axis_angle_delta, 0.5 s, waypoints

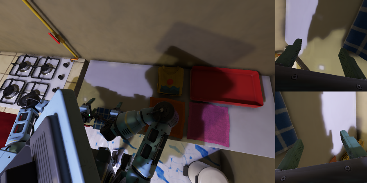R 432 -90 94, 74 1 -67, 67 0 74, 75. L 435 100 94, 74 1 -68, -68 0 -74, 75. Base. Camera 279 -317 898, 33 16 -93, 16 -98 -11

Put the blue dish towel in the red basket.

right position: -0.4 0.0 0.2; rotation: 0.20 -0.96 -0.18 0.4
left position: -0.3 -0.1 0.2; rotation: -0.23 0.94 -0.26 0.2
base: -11.0 -0.2 -0.1
